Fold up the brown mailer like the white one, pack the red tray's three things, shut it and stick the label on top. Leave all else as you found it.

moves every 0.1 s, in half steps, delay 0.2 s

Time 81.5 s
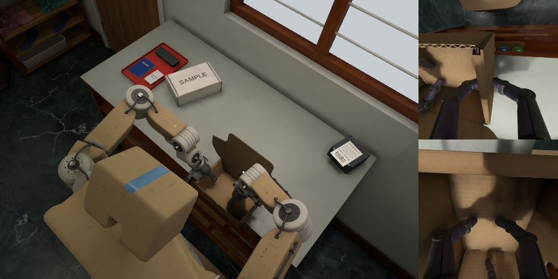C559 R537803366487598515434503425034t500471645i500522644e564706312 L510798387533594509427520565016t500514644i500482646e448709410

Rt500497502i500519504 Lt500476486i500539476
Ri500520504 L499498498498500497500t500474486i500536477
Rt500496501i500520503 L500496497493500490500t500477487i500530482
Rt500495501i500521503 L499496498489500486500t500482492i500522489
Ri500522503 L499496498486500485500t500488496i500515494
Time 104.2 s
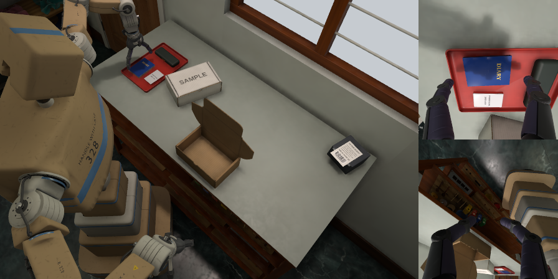C559 R484770312512594532401515495045t500469646i500531646e445682249 L420790541504600497564500576126t500575646i500426646e376696519

L499518499
L497540500
L497544500
L497538500
L499530499e523492506
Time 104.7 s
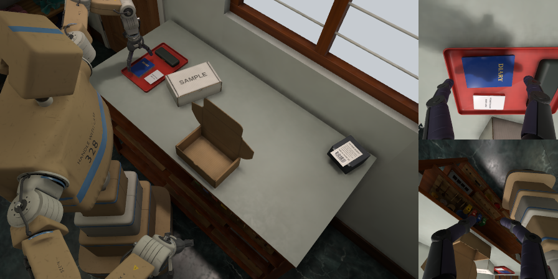C559 R484770312512594532401515495045t500469646i500531646e445682249 L420796541504600496564500576126t500575646i500426646e379697520

L499520499e523488506
L497510497e510496502
Le503498500
hold
hold
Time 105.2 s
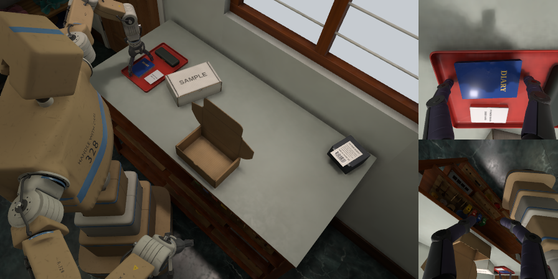C559 R484770312512594532401515495045t500469646i500531646e445682249 L420802541504600496565500576126t500575646i500426646e383696520

hold
hold
L500496497
hold
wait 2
Lt500495500i500505500
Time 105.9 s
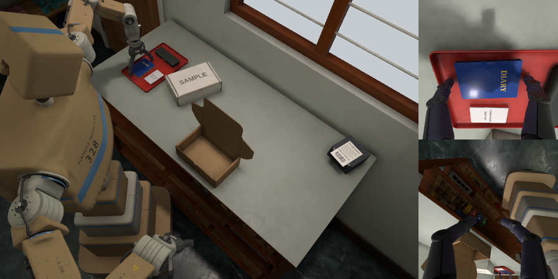C559 R484770312512594532401515495045t500469646i500531646e445682249 L420802541504600496565500576126t500572646i500429647e383695520

hold
Lt500495500i500505500
Lt500496500i500505500
Lt500496500i500505500
Li500505500
Lt500497500i500504500
Lt500499500i500501500
Lt500494502i500511502
Lt500487503i500522503
Lt500481503i500531502
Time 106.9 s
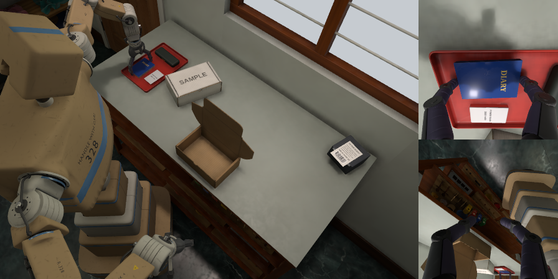C559 R484770312512594532401515495045t500469646i500531646e445682249 L420802541504600497565500576112t500565646i500437647e383695520

hold
L499488499t500479502i500530501
L499474499
L499448499
L499420499
L501414493500496500500
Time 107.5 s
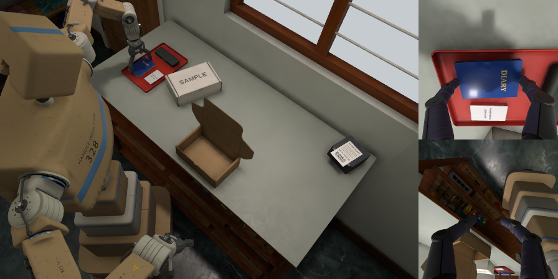C559 R484770312512594532401515495045t500469646i500531646e445682249 L420799541504600497564500576109t500564647i500439647e380695520

L509438486501486501500
L523462469500478503500e507488504
L543472450500474503500e523484506
L559476426500474503500e537492512
L574478407500472503500
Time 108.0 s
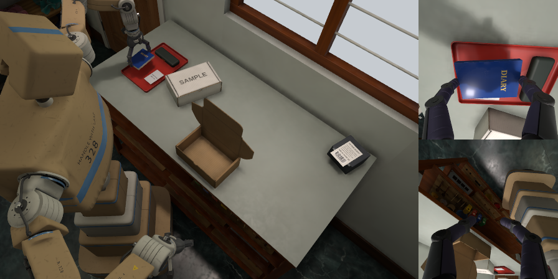C559 R484770312512594532401515495045t500469646i500531646e445682249 L424784537504600498556500583109t500564647i500439647e377692519

L585482392500472503500
L590482384499472501500
L590486375499472501500
L589488371499472501500e633496493
L583490371501470501500e640490480
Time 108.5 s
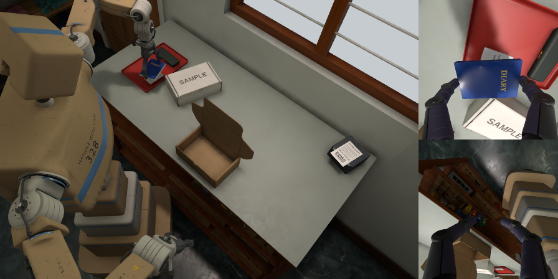C559 R484770312512594532401515495045t500469646i500531646e445682249 L444779511502600499534500594109t500564647i500439647e398692522

L573490375501470501500e639486465
L556492380500466503500e628478453
L537494380499456501500e614474445
L517496383499446501500e601478437
L503498377500440503500e600488427
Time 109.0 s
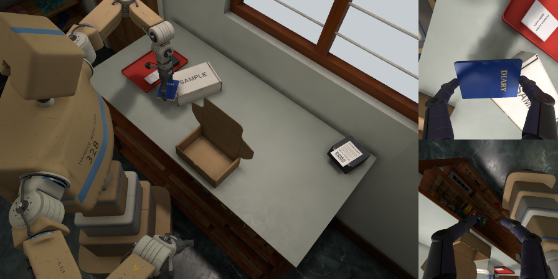C559 R484770312512594532401515495045t500469646i500531646e445682249 L463778480500600501508499600109t500564647i500439647e432687512

L503496377500438503500e596484418
L511498380499438501500e587486412
L529496396500446500500e573490409
L550496403500456497500
L570498409501464493500
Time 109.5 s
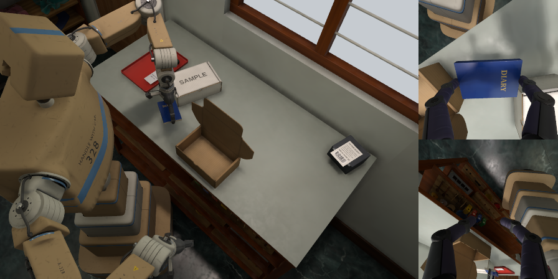C559 R484770312512594532401515495045t500469646i500531646e445682249 L467778449498600501457498590109t500564647i500439647e456684490

L582498409503466492500e549498393
L583496413503470492500e539490391
L583496422501474493500e528494397
L577498427500482494500e519502403
L573500434
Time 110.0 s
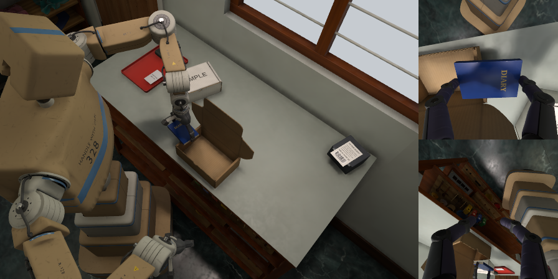C559 R484770311512594532401515495045t500469646i500531646e445682249 L486778425502600504431498573109t500564647i500439647e467683464

L568500441
L567502446
L550500459
L523498480
hold
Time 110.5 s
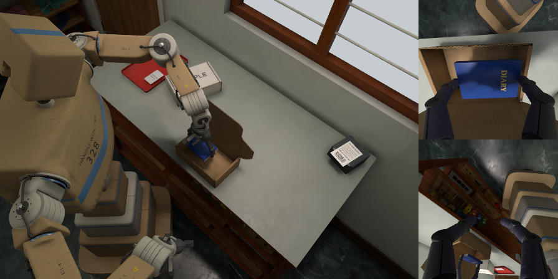C559 R484770311512594532401515495045t500469646i500531646e445682249 L505779409502600504427499568109t500564647i500439647e468686440

hold
hold
hold
hold
L497498506
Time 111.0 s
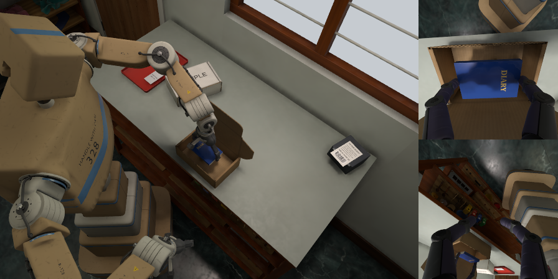C559 R484770312512594532401515495045t500469646i500531646e445682249 L506779407503600504427500569109t500564647i500439647e468687439

L496498507
hold
hold
hold
L497536503
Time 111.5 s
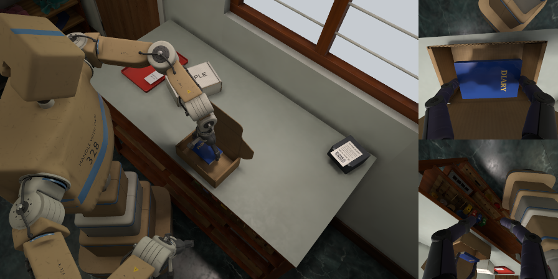C559 R484770311512594532401515495045t500469646i500531646e445682249 L506779408503600504427500569109t500564647i500439647e468687440

L497572503
L497584503
L499570501
L497556503
L496540501
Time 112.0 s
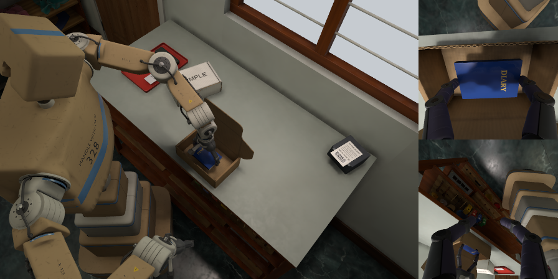C559 R484770311512594532401515495045t500469646i500531646e445682249 L507795408503600504427499569109t500564647i500439647e467698435

L496526501
L497518503
L497508503
hold
hold
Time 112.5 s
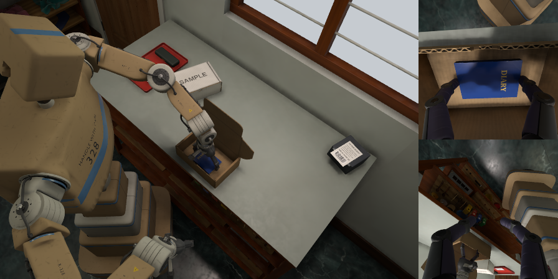C559 R484770311512594532401515495045t500469646i500531646e445682249 L507802408503600504427500569109t500564647i500439647e466704433

Lt500485502i500523502
Lt500495501i500508501
Lt500501500i500499500
Lt500503500i500497500
Lt500504500i500495500
Lt500505500i500493500
Lt500503500i500495500
hold
L496494504
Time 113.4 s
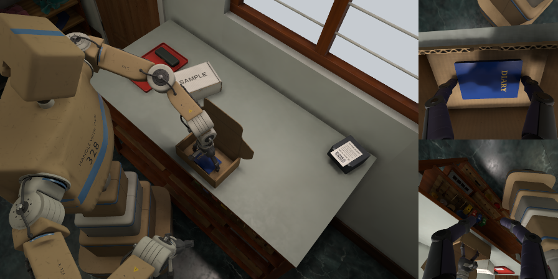C559 R484770311512594532401515495045t500469646i500531646e445682249 L507802408503600504427500569125t500572646i500430647e466704433

L496480504
L496462501
L494444500
L492428500
L489410497
L489404494
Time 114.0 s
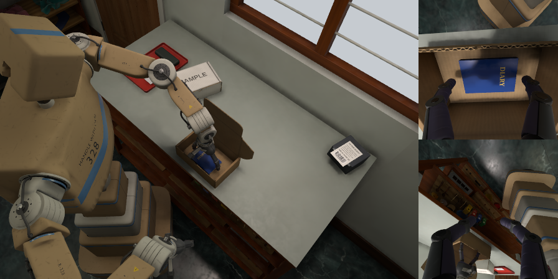C559 R484770311512594532401515495045t500469646i500531646e445682249 L506794407504600504427500569125t500571646i500430647e468696437

L492434497
L493472501
hold
hold
L464494535t500495500i500504500e505490551
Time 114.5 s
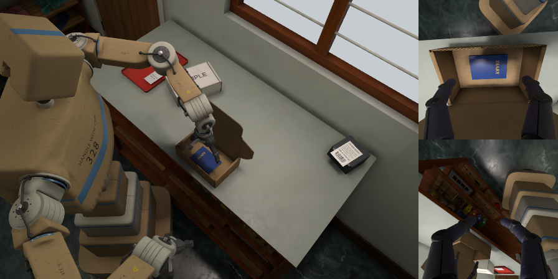C559 R484770311512594532401515495045t500469646i500531646e445682249 L505779406504600504427500569125t500571646i500430647e468688440

L431490570e502478602
L416490591499502499500i500504500e494476623
L414492592499508501500t500497499i500503499e485476610
L411494592499526504500t500497501i500506501e476476604
L407498591497544508500t500499500i500501500e468478602
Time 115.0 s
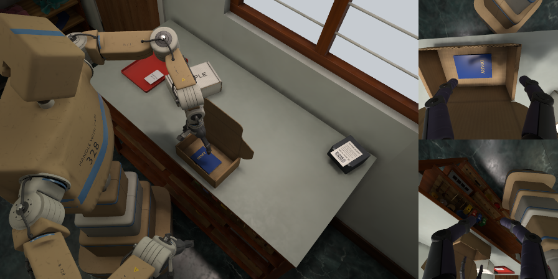C559 R484770312512594532401515495045t500469646i500531646e445682249 L493778420505600504428501570115t500566646i500435647e467683462

L407498591497554511500t500495501i500509501e461494606
L413500591497556511500t500501499i500499499
L426498593497556508500t500501499i500497499
L441498594499558507500
L464498603500558503500
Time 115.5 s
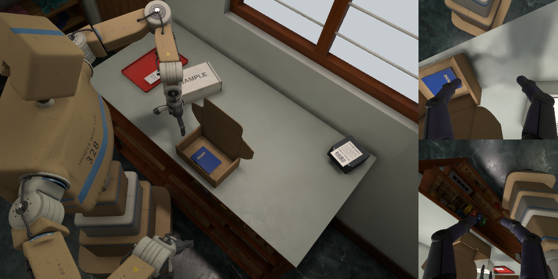C559 R484770311512594532401515495045t500469646i500531646e445682249 L471778442499600500462499592106t500563646i500440647e456681489

L482498616500560500500
L493498624500562497500
L493498627499560496500e407504568
L480500623499552496500
L462500621501544496500
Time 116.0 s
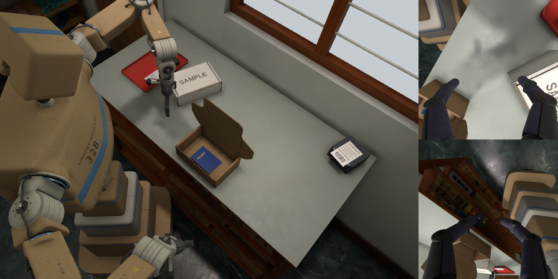C559 R484770312512594532401515495045t500469646i500531646e445682249 L464777471499600500513500599111t500564646i500437647e435682510

L444502622501538496500
L432504628500534497500
L422508629500532497500
L421510622501532496500
Re501500504 L427516605501532496500e409526499
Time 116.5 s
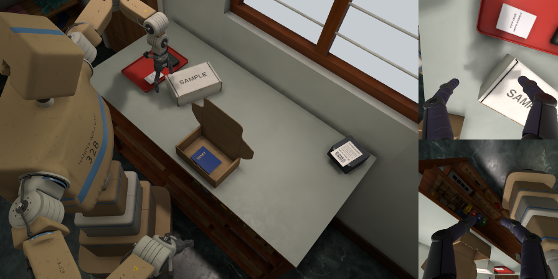C559 R484770312512594532401515495045t500469646i500531646e445682249 L452779503502600497547501588111t500564646i500437647e402690522

L444520583501530499500
L464538552501526499500
L484552527503520497500
L493538510
L496512501501504499500
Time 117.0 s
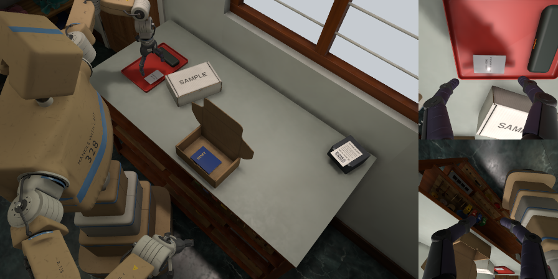C559 R484770312512594532401515495045t500469646i500531646e445682249 L438786524504600495568501574111t500564646i500437647e388694521

hold
hold
hold
hold
L501496496
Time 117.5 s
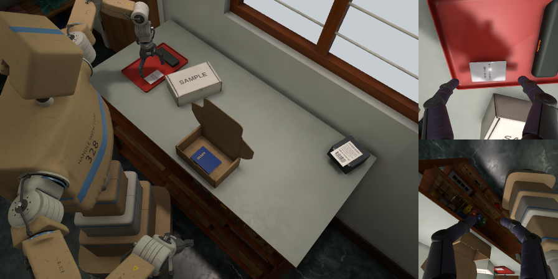C559 R484770312512594532401515495045t500469646i500531646e445682249 L438790525504600496570500572111t500564646i500437647e388694521

L501496493
hold
hold
hold
L497520500
L497540500
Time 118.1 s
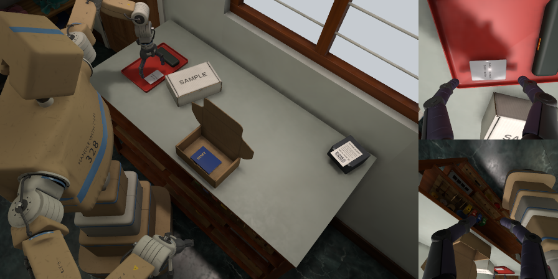C559 R484770312512594532401515495045t500469646i500531646e445682249 L438790525504600496570500572111t500564646i500437647e389694521

L497546500
L497538500
L496528499501498499500
L497520497
L497510497
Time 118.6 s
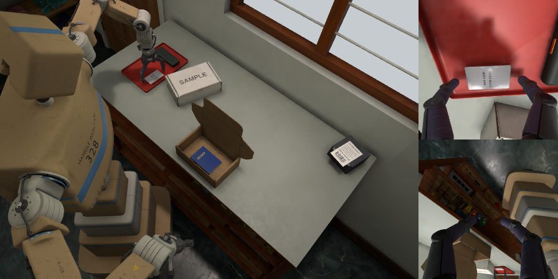C559 R484770312512594532401515495045t500469646i500531646e445682249 L438800525504600496570500572111t500564646i500437646e394694522

L499502499500500500500
hold
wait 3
Lt500494500i500505500
hold
Lt500495500i500505500
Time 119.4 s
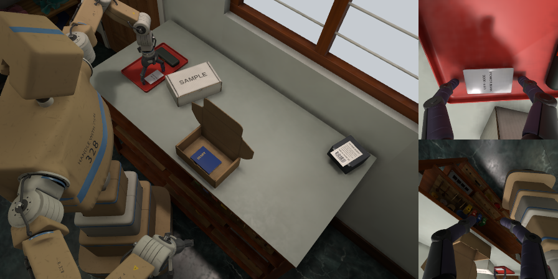C559 R484770312512594532401515495045t500469646i500531646e445682249 L438802525504600496569500572109t500563646i500438647e395694522

Li500505500
Li500505500
Lt500498500i500506500
Lt500497500i500506500
Lt500496500i500506500
Li500506500
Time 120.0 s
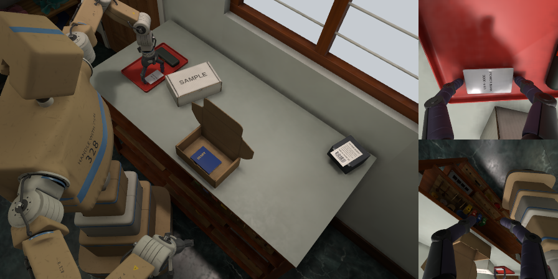C559 R484770312512594532401515495045t500469646i500531646e445682249 L438802525504600496569500572093t500557646i500447646e395694522

Lt500497500i500506500
Lt500497501i500507501
Lt500490501i500517500
Lt500482500i500527497
Lt500480500i500528497
L499488499t500478499i500530496
L499472499
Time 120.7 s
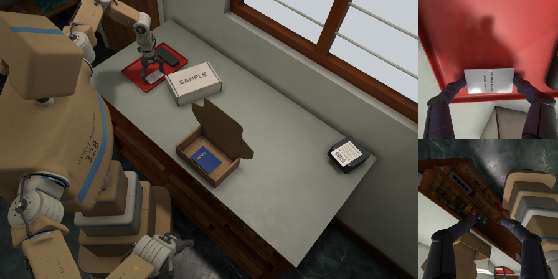C559 R484770312512594532401515495045t500469646i500531646e445682249 L438802525504600497569500572084t500553646i500453647e395694522

L500444497
L500410497
L500400497500496500500
L500420494501490501500
L513448476500480503500
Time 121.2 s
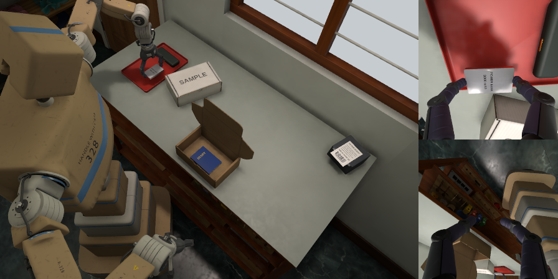C559 R484770312512594532401515495045t500469646i500531646e445682249 L438787525504600497569499573084t500553646i500453647e387694521

L532470449501468504500
L555482419501460504500
L570488389501456504500
L579490366500454503500
L578490359500454503500
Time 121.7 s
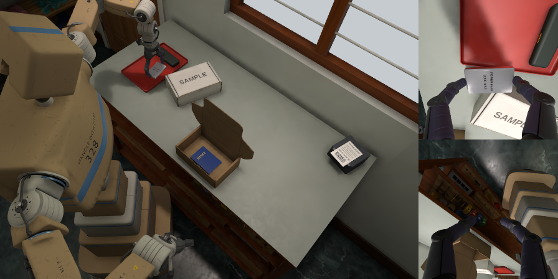C559 R484770312512594532401515495045t500469646i500531646e445682249 L448779510502600499546500589084t500553646i500453647e399691522

L568492358500452503500e645480459
L551494366500450503500e633482448
L534496369500444503500e622484439
L513498367499436504500e610488432
L503496368499430504500e603482419
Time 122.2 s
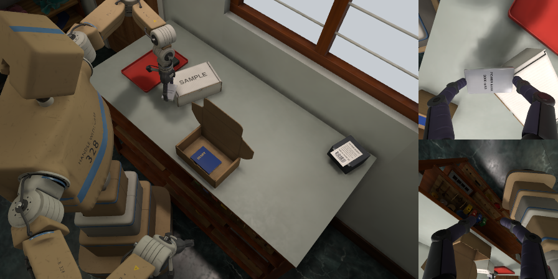C559 R484770312512594532401515495045t500469646i500531646e445682249 L464778475499600501504499600084t500553646i500453647e434687511

L504496373500428503500e596488409
L522496383500434500500e583496407
L545496392500446497500e572502405
L566496399501456493500e563488399
L582498403503462492500e555488390
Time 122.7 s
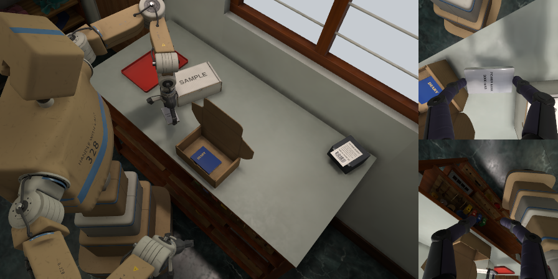C559 R484770311512594532401515495045t500469646i500531646e445682249 L470778444498600501450498587084t500553646i500453647e457685488

L589496408503466492500e545496392
L587496415501470493500e534506397
L581496423501478493500e524508401
L577500430e515510398
L574502436
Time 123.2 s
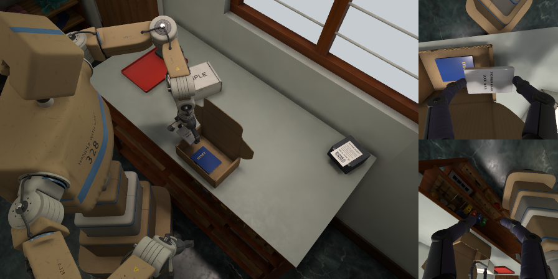C559 R484770311512594532401515495045t500469646i500531646e445682249 L491778420502600504428499569084t500553646i500453647e468684460

L571502441
L551502458
L526498480
hold
hold
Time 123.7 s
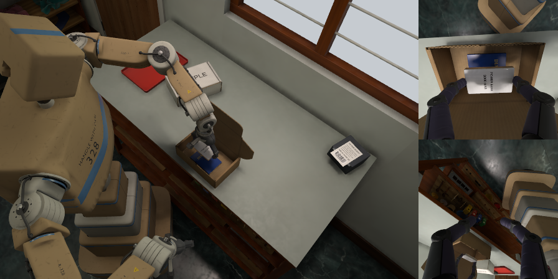C559 R484770311512594532401515495045t500469646i500531646e445682249 L506779407503600504427499568084t500553646i500453647e468687439

hold
hold
hold
L494498506
L493498507
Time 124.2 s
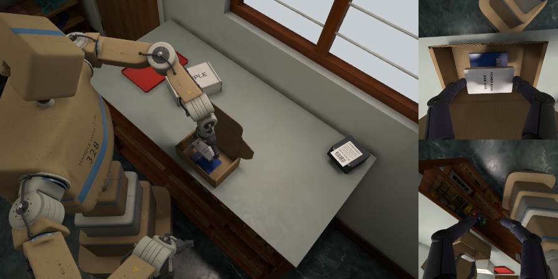C559 R484770311512594532401515495045t500469646i500531646e445682249 L507779407503600504427500568084t500553646i500453647e468687439

hold
hold
L497502503
L497530503
L497562503
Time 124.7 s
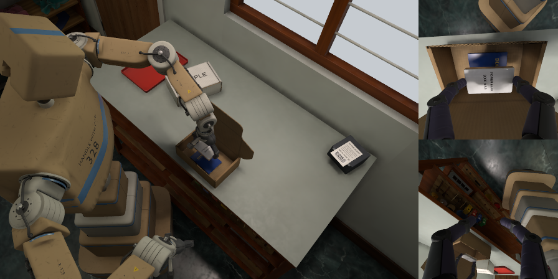C559 R484770311512594532401515495045t500469646i500531646e445682249 L506780408503600504427500568084t500553646i500453647e468688440

L496572501
L496560501
L496544501
L496532504
L497522503
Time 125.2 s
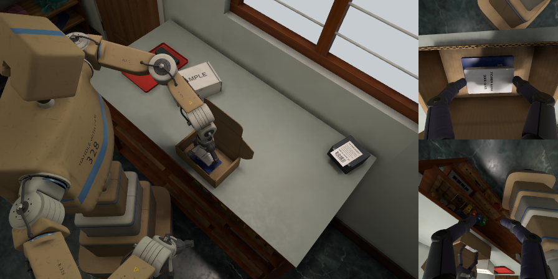C559 R484770311512594532401515495045t500469646i500531646e445682249 L506795408503600504427499568084t500553646i500453647e467699436

L497514503
hold
hold
hold
Lt500489500i500515499
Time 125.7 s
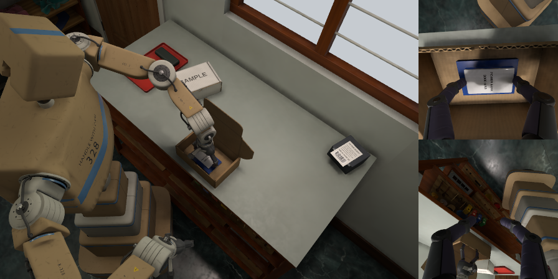C559 R484770311512594532401515495045t500469646i500531646e445682249 L506799408503600504427500568084t500553646i500453647e466702435

Lt500499500i500500501
Lt500502500i500498500
Lt500504500i500497500
L496498501t500509500i500491500
Lt500507500i500490500
Lt500502500i500494500
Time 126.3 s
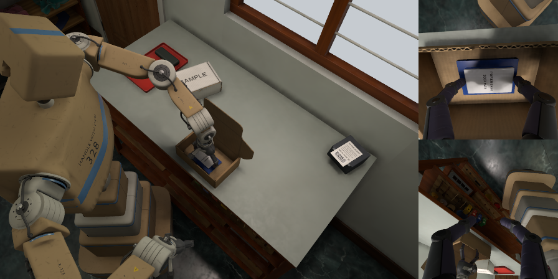C559 R484770311512594532401515495045t500469646i500531646e445682249 L506799408503600504427500568095t500558646i500447647e467702435

Lt500498500
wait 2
L496488504
L496474504
L496458501
L494446500
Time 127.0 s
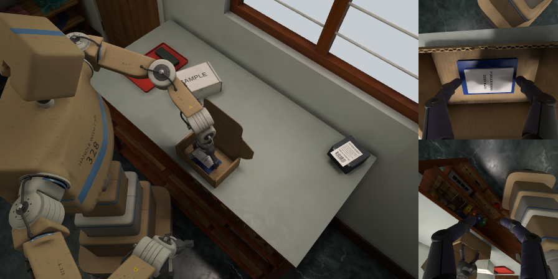C559 R484770311512594532401515495045t500469646i500531646e445682249 L506797408504600504427500568102t500560646i500441647e467700436

L493430499e504450510
L487418496e504442510
L489426494e501450504
L490460498
hold
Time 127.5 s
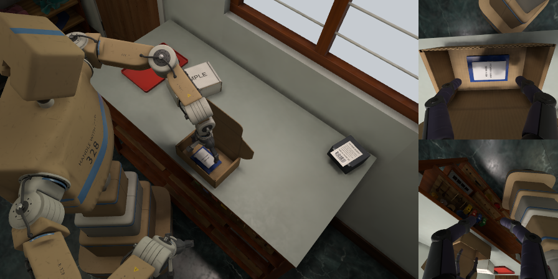C559 R484770311512594532401515495045t500469646i500531646e445682249 L505780407504600504427500568102t500560646i500441647e468688440

L497498503
hold
hold
L463494536t500488500i500510500
L429490573
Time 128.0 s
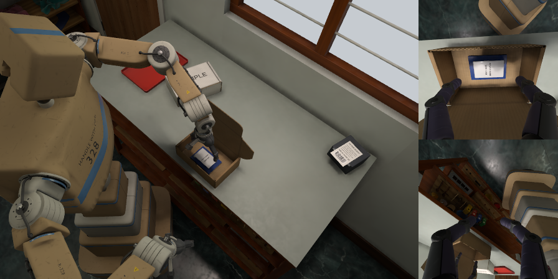C559 R484770311512594532401515495045t500469646i500531646e445682249 L505779406503600504427500568102t500560646i500441647e468687440

L414488595497504500500i500510500
L413492594497510503500t500496500i500509500e483486614
L410496591499528507500t500497500i500504500
L407498591498546510500t500496500i500504500
L407498594497556508500t500501500i500507499
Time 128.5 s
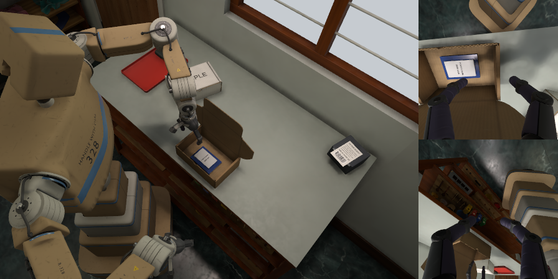C559 R484770312512594532401515495045t500469646i500531646e445682249 L485778427503600503434500575075t500547646i500455647e466683469

L411498595496558510500t500500499i500502500
L425498595497558508500t500500499i500502500
L441498600499560507500t500497500i500498500
L464500609500560503500e428492584
L482498619500562497500e416494583
